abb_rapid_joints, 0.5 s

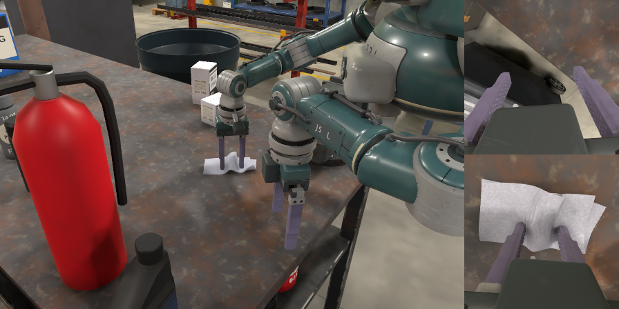R joints 46 42 -61 83 59 -84 126, 359 -234 894, -1 0 -100, -100 2 1, 40. L joints 72 39 -78 110 76 -94 69, 317 134 1011, 0 0 -100, 0 -100 0, 80. Torso joints 667. Camera 467 591 1440, -11 -84 -53, -99 13 1
T_ROB_R: MoveAbsJ [45.8,41.5,-60.6,83.0,59.3,-83.7,125.7], vmax, fine, tool0;
T_ROB_R: g_MoveTo 40.2;
T_ROB_L: MoveAbsJ [71.5,39.3,-78.4,109.8,76.4,-94.4,68.6], vmax, fine, tool0;
T_ROB_L: g_MoveTo 80.0;
Set_torso [666.9];

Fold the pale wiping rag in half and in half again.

T_ROB_R: MoveAbsJ [45.0,42.2,-60.5,84.7,58.7,-83.7,126.7], vmax, fine, tool0;
T_ROB_R: g_MoveTo 70.2;
T_ROB_L: MoveAbsJ [71.5,39.3,-78.4,109.9,76.5,-94.4,68.6], vmax, fine, tool0;
